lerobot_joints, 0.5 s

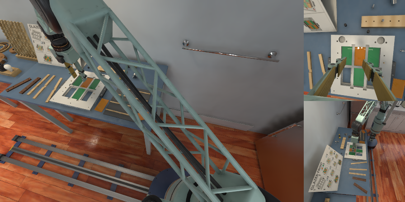R joints -59 59 63 3 53 63, 557 892 946, 1 11 -99, -10 -99 -11, 69. Torso joints 164. Base. Camera 49 227 1582, 55 14 -82, 24 -97 0
{"j1.pos": -58.6, "j2.pos": 58.7, "j3.pos": 63.1, "j4.pos": 3.4, "j5.pos": 52.6, "j6.pos": 62.6, "grip.pos": 39, "t1.pos": 163.6, "forward.pos": 0.0, "left.pos": 0.0, "turn_left.pos": 0.0}

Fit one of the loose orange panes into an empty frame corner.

{"j1.pos": -56.8, "j2.pos": 49.3, "j3.pos": 85.1, "j4.pos": 2.9, "j5.pos": 44.7, "j6.pos": 76.8, "grip.pos": 39, "t1.pos": 163.5, "forward.pos": 0.0, "left.pos": 0.1, "turn_left.pos": 0.0}
